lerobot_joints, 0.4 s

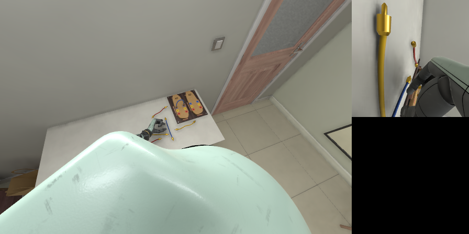R joints -88 2 82 -65 -76 23, 315 394 854, 71 -44 -55, 53 85 2, 14, tips 18 33 148, 22 81 152, 8 52 89, -14 48 80. Torso joints 758. Base. Head 43 60. Camera 79 45 1721, 37 34 -87, 68 -74 0
{"j1.pos": -87.7, "j2.pos": 1.6, "j3.pos": 82.5, "j4.pos": -65.1, "j5.pos": -76.1, "j6.pos": 22.6, "grip.pos": 13, "thumb_x.pos": 17.9, "thumb_y.pos": 33.1, "thumb_z.pos": 147.8, "index_x.pos": 21.9, "index_y.pos": 81.0, "index_z.pos": 152.0, "middle_x.pos": 8.0, "middle_y.pos": 52.4, "middle_z.pos": 89.2, "ring_x.pos": -13.6, "ring_y.pos": 48.3, "ring_z.pos": 79.6, "t1.pos": 758.1, "forward.pos": 0.0, "left.pos": 0.0, "turn_left.pos": 0.0, "pan.pos": 42.5, "tilt.pos": 60.1}

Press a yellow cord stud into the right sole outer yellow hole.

{"j1.pos": -88.2, "j2.pos": 1.6, "j3.pos": 84.0, "j4.pos": -64.8, "j5.pos": -77.2, "j6.pos": 21.4, "grip.pos": 11, "thumb_x.pos": 19.1, "thumb_y.pos": 34.0, "thumb_z.pos": 148.8, "index_x.pos": 20.9, "index_y.pos": 78.3, "index_z.pos": 150.3, "middle_x.pos": 8.0, "middle_y.pos": 52.3, "middle_z.pos": 89.8, "ring_x.pos": -13.7, "ring_y.pos": 48.0, "ring_z.pos": 79.9, "t1.pos": 758.2, "forward.pos": 0.0, "left.pos": 0.0, "turn_left.pos": 0.0, "pan.pos": 42.5, "tilt.pos": 60.1}
